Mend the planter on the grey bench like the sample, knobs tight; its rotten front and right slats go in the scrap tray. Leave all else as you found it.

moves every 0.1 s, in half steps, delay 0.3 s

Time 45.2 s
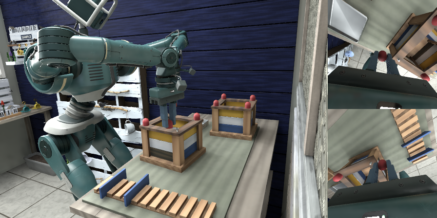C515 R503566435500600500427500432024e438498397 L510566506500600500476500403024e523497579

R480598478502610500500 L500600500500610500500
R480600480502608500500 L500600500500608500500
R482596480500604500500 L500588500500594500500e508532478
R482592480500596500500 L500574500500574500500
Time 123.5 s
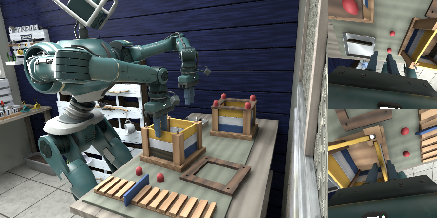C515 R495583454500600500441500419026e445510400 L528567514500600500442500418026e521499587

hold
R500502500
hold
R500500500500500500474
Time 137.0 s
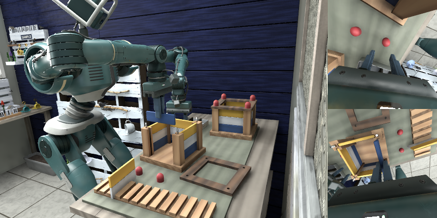C515 R495564454500600500442500418007e443501399 L516598517500600500407500536043e523518587

R500534498
R500532498
R500524500
R500514502
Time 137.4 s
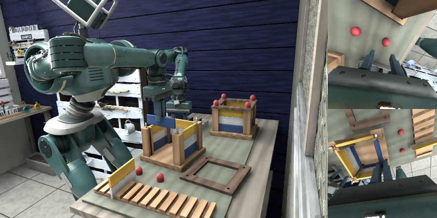C515 R495568453500600500442500419007e444503399 L516598517500600500407500536043e523518587

hold
hold
hold
R500510498
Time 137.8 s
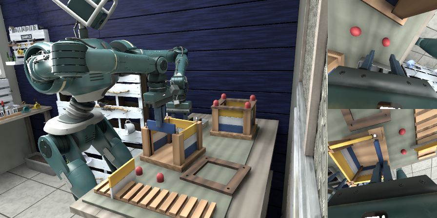C515 R495573453500600500442500419007e444506399 L516598517500600500407500536043e523518587

R500524498
R500542500e506512504
R500556502
R502562500
R500564498
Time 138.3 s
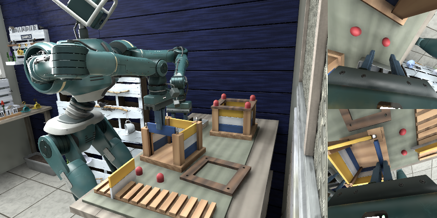C515 R495576453500600500442500419007e444507399 L516598517500600500407500536043e523518587

R500564500
R500562500
R500552500
R500538500
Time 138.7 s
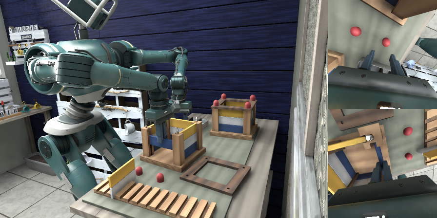C515 R495590453500600500442500419007e446513400 L516598517500600500407500536043e523518587

R500520500
R500508500500502500500
hold
hold
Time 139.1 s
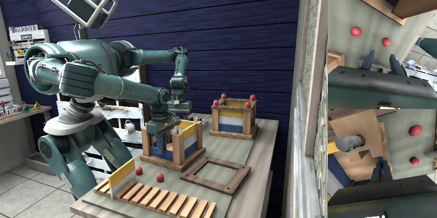C515 R495600453500600500442500419007e447519401 L516598517500600500407500536043e523518587

R500504500500500500519
hold
L500500500
hold
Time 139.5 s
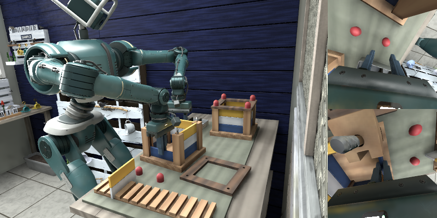C515 R495600453500600500441500419007e447519401 L516598517500600500407500536043e523518587

hold
hold
R500492500
R500482500
R500462500
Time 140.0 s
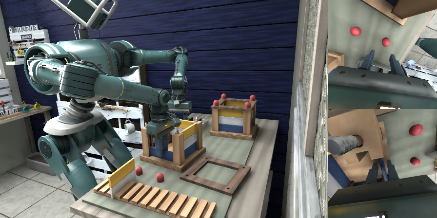C515 R495600453500600500441500419026e447520401 L516598517500600500407500536043e523518587

R500440500
R500422500
R500414500
R496416494500506500500
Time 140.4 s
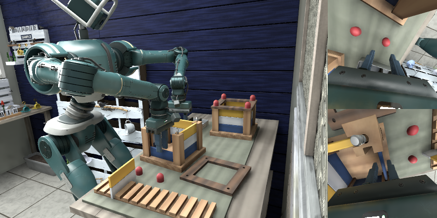C515 R495594453500600500441500419026e447517401 L516598517500600500407500536043e523518587

R488424486500514500500e478454488
R472442468500534502500
R454466444500562502500
R438488424500582500500
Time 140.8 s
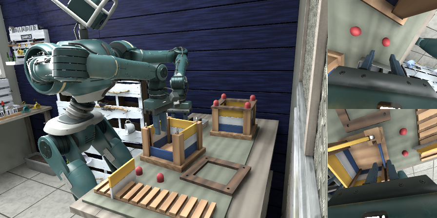C515 R494576453500600500439500421026e444509399 L516598517500600500407500536043e523518587

R430500412500592500500
R428520410500598500500
R428544410500600500500e394520465
R432562416500592500500e402528476
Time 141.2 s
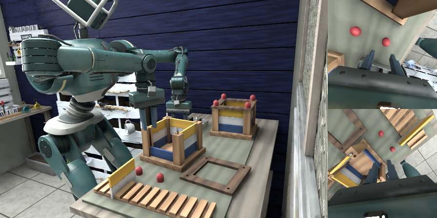C515 R484570439500600500409500459026e431504391 L516598517500600500407500536043e523518587

R440566426500580500500e414528484
R456554448500556500500
R478532472500530500500
R492514488500512500500
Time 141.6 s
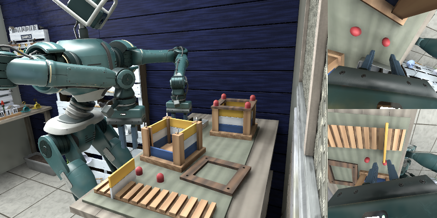C515 R469580421500600500404500528026e408508383 L516598517500600500407500536043e523517587

hold
hold
hold
hold
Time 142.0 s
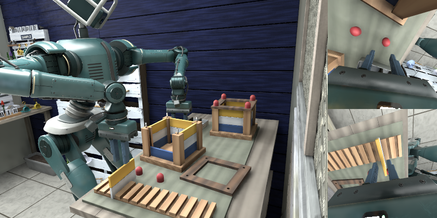C515 R464586415500600500412500547026e399511382 L516598517500600500407500536043e523517587

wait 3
R502510500
R502524502
R500542500
R500556500
R500560500
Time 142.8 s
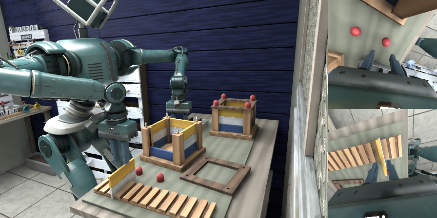C515 R464587415500600500412500547026e400512382 L516598517500600500407500536043e523517587

R500554500
R500538500
R500522500
hold
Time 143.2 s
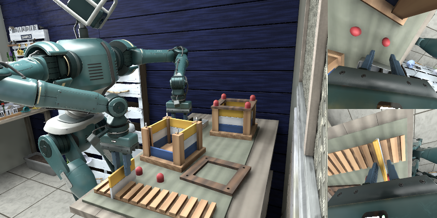C515 R464596415500600500412500547026e402516382 L516598517500600500407500536043e523517587

hold
R500500500500500500474
hold
hold
